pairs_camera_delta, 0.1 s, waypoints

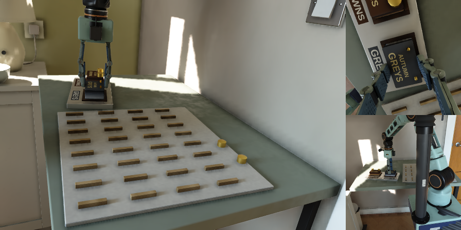R -240 -108 881, -12 92 37, 96 2 26, 55. Base. Camera 319, 11 -92 -37

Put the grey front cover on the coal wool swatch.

position x=+0 y=+3 z=+1 rotation rx=+0.2 ry=+0.4 rz=-0.4 grip=-6 | base forward=+0 left=+0 turn_left=+0.0
